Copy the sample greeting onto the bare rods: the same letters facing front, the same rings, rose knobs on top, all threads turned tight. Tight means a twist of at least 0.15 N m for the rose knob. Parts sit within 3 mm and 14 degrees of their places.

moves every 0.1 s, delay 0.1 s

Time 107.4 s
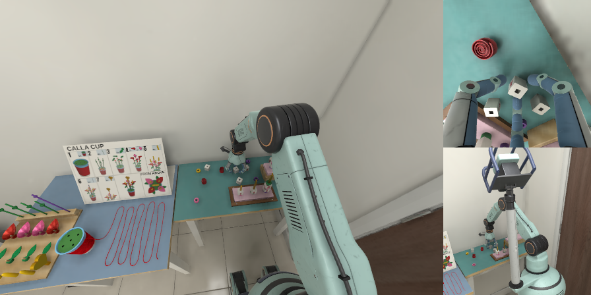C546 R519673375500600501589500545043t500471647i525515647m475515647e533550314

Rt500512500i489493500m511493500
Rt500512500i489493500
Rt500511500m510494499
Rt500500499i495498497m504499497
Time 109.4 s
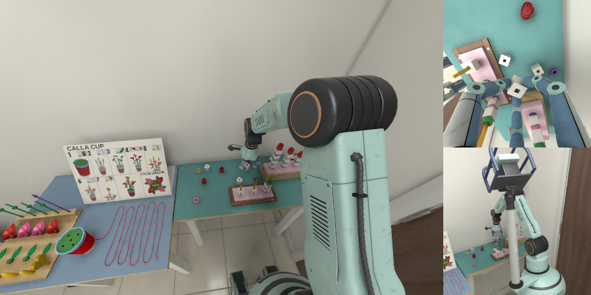C546 R533648362499600501559499581026t500480645i519509647m481510646e541530299

R528463474499473499500
R529463474499472499500
R529464474500472500500
R527467475500474500500
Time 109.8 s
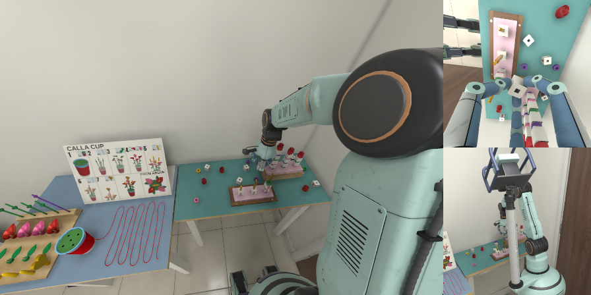C546 R544634352499600501526499596026t500480645i519509647m481510646e547518283

R524469477499476499500
R519476483499482499500
R512486490499489499500
R506493496499494500500
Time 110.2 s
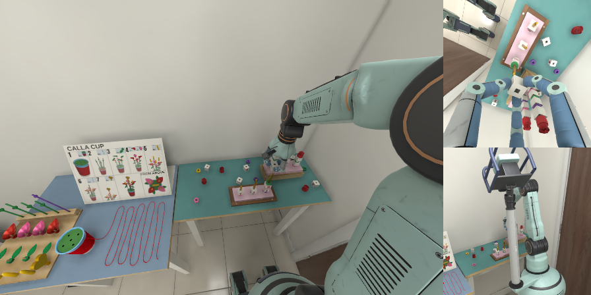C546 R554620342499600501490498600026t500480645i519509647m481510646e550512269

R502498499i493499498
Rt500501500
Ri493499497
hold
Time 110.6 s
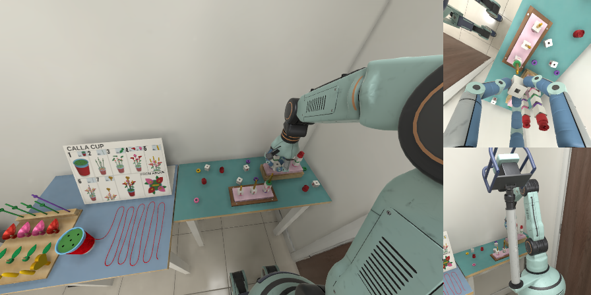C546 R555619341499600501487499599026t500480645i519510647m481510646e550511267

hold
hold
R499508500501501499500
R498516500502502499500m507498497
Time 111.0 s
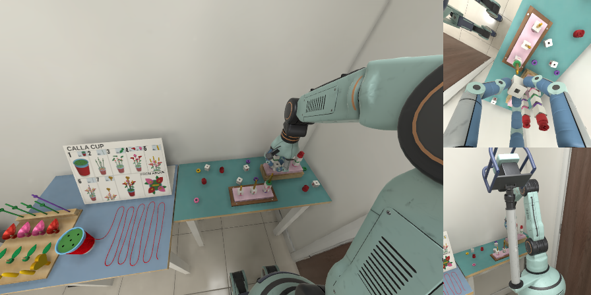C546 R555619341499600501487499599026t500480646i519510646m481510646e550511267

R498519500
R500519500
R501516500
R500514500
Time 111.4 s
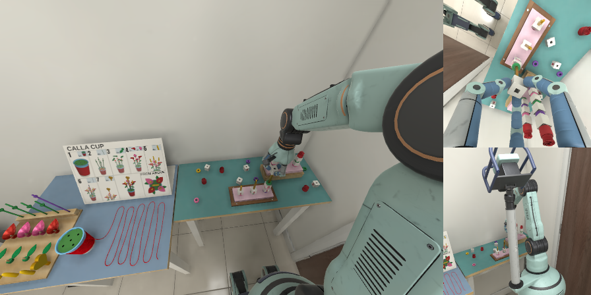C546 R555627341500600502489498599026t500480646i519510646m481510646e550513271

R500517500
R500522500
R500528500
R500531500
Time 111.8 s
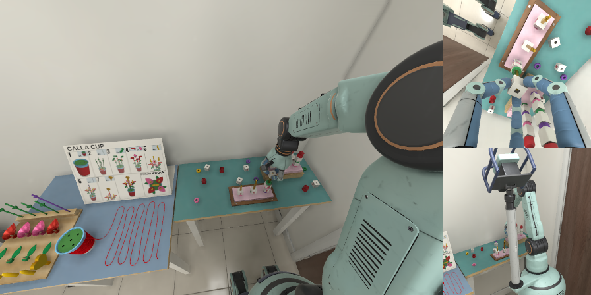C546 R555636341500600502489498599026t500480646i519510646m481510646e550515275

R500527500t500502499
R500519500t500501499i495499498m505499498
R500509500t500501500i498500500m502500500
R500503500t500499500i501501500m499501500
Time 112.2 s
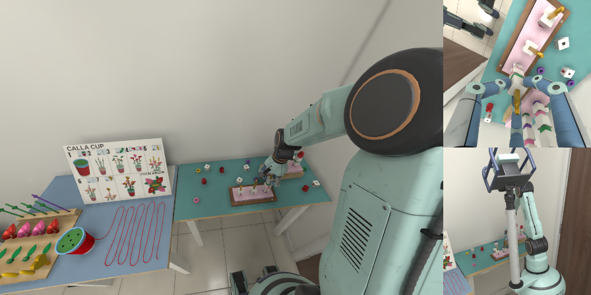C546 R555646341500600502489498599026t500480645i519510646m481510646e550518283

Rt500497500i503502500m497502500
Rt500494500i504503500m496503500
Rt500494501i505504500m495503500
Rt500495501i503503500m497503500
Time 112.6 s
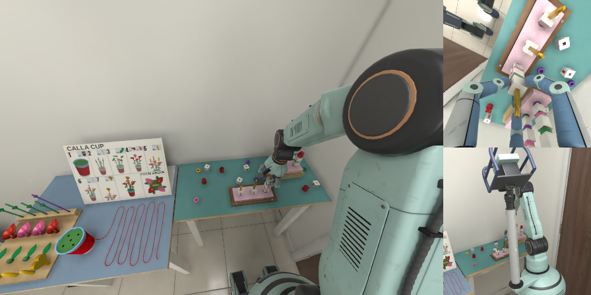C546 R555647341500600502489498599034t500476646i522512646m478512646e550519283

hold
hold
hold
R500490500
R500478500
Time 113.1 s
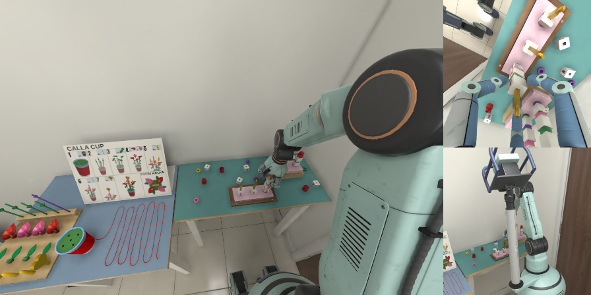C546 R555646341500600502489498599041t500472646i525514646m475514646e550519283

R500463500
R500452501500499500500
R498456505500494500500t500504499i495497499m505497499
R496468511499487500500t500503500i497498500m503498500
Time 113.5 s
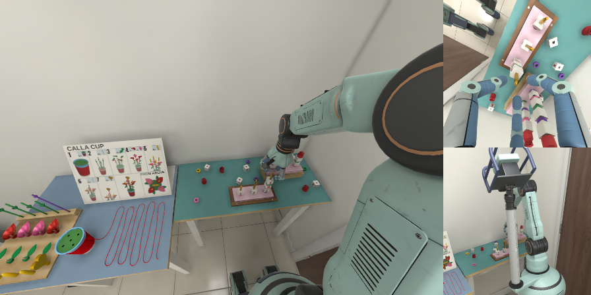C546 R555629341500600503487497599040t500472646i524514646m475514646e550514273

R492489519499477500500t500503499i497498499m503498499
R490508526499468500500t500501501i499500501m501500501
R489527528499465500500t500502499i497498499m503498499
R489540526499467500500t500499501i501501501m499501501
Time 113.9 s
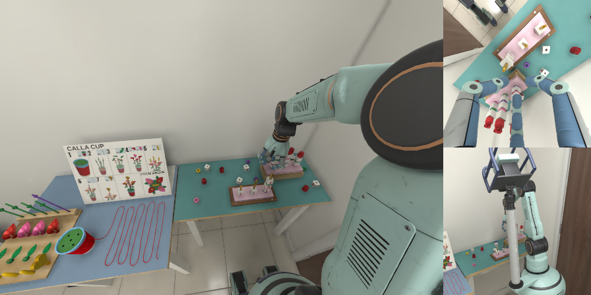C546 R551627350499600501451499587033t500476646i521512646m479512646e549515276

R491550521500472500500t500499500i500500501m500500501
R493556517500477500500t500499501i501501501m499501501
R495557512500484500500
R497555508501490500500
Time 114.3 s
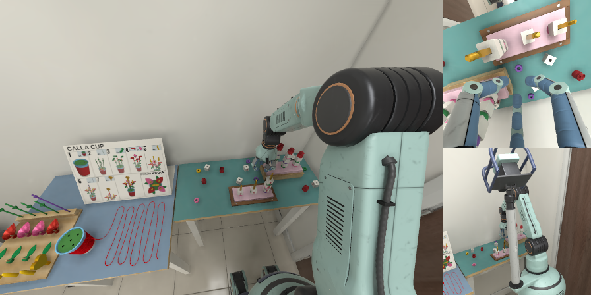C546 R548649359500600499421500561034t500475647i521512647m479512647e548526294

R498543503501495500500
R499528500501498500500
R500514499
hold
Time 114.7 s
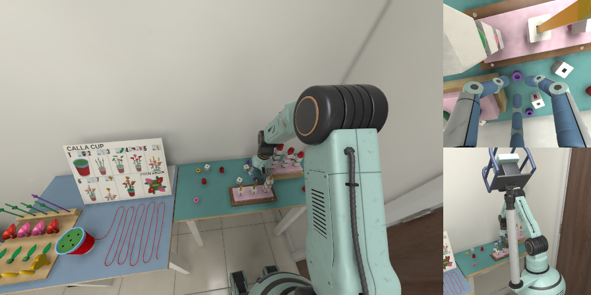C546 R547665360500600500417500555033t500475647i521513647m479512647e547536305

R500500500
hold
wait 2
R500509500
R499518500
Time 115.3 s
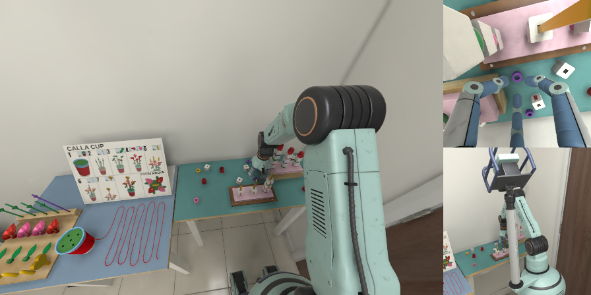C546 R547665360500600500417500556033t500475647i521513647m479512647e547536305

R499522501501500500500
R500520500
R500512499
R500504500
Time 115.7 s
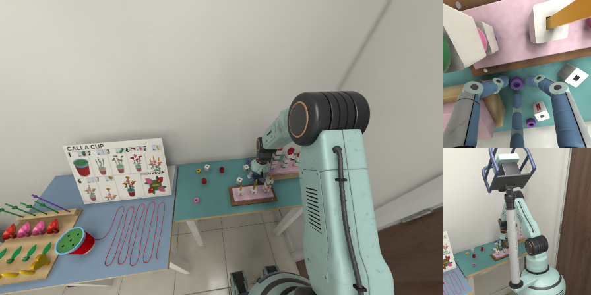C546 R547674361500600501417499556033t500475647i521513647m479512647e547541309

hold
R500500500t500507500i494496500m506496500
Rt500504499i498498499m502498499
Rt500505498i493496497m507496497
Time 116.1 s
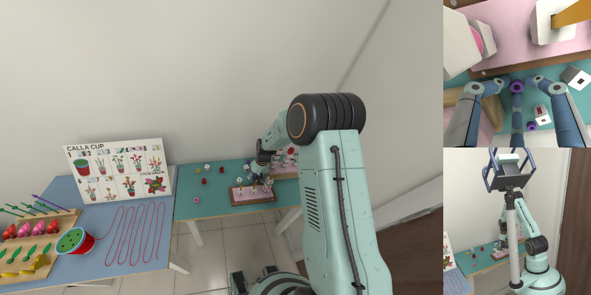C546 R547675361500600501417499556028t500479647i519511647m481511647e547542310

Rt500505500i495497500m505497500
Rt500501501i501501501m499501501
Rt500501499i498499499m502499499
Rt500503497i495497496m506497496
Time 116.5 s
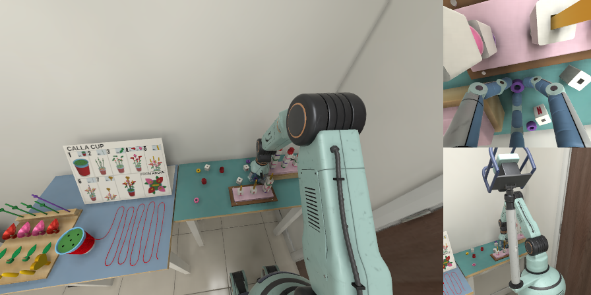C546 R547675361500600501417499556024t500481647i517510647m482510647e547542310

Rt500503498
Rt500505499i494496498m507496498
Rm506497498
hold
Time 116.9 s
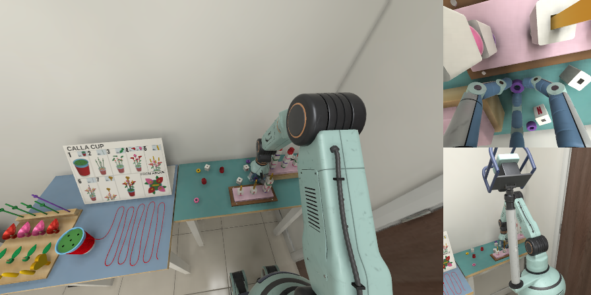C546 R547675361500600501417499556022t500481646i516509646m484509646e547542310

R500499500t500505498
R500491500
R500481500
R500467498
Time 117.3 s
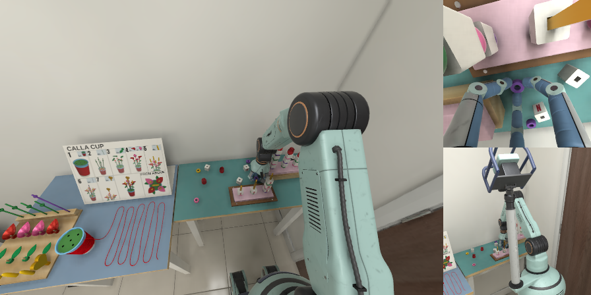C546 R547672361500600501417499556022t500482646i516509646m484509646e547541309

R499454496
R496446491
R494444485
R491448477
